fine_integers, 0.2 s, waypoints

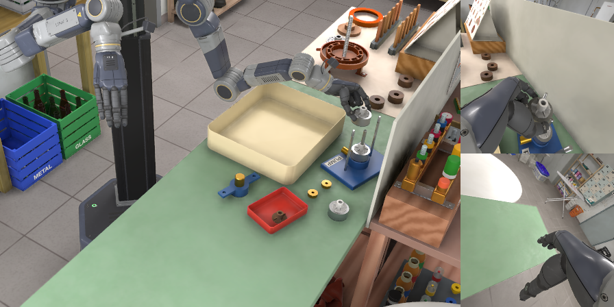R 573 -56 394, 0 0 -100, 100 0 0, 96, tips 15 -12 123, 21 106 124, 4 106 125, -13 107 122, -28 104 102. L 406 679 183, 68 36 -64, 47 -88 0, 34, tips 14 -13 124, 14 -79 125, 7 -45 63, -10 -42 56, -22 -41 51. Base. Camera 1816 -83 1268, -75 19 -64, 21 98 5
57287,-5573,39449,22214,22213,-48,9600,1497,-1204,12307,2111,10564,12424,396,10633,12533,-1253,10668,12163,-2814,10436,10223,40608,67900,18251,-25956,-6440,-12132,3408,1410,-1306,12438,1428,-7930,12520,660,-4498,6305,-1034,-4199,5605,-2167,-4131,5134,0,0,0

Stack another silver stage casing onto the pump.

57353,-5539,39421,22215,22214,-28,9600,1492,-1201,12307,2112,10562,12425,393,10631,12533,-1256,10666,12164,-2816,10434,10224,44533,68129,18315,-26081,-6373,-12100,1938,1682,-4300,11809,1796,-5105,11880,662,-4506,6306,-1009,-4189,5630,-2115,-4111,5184,4,-11,-9
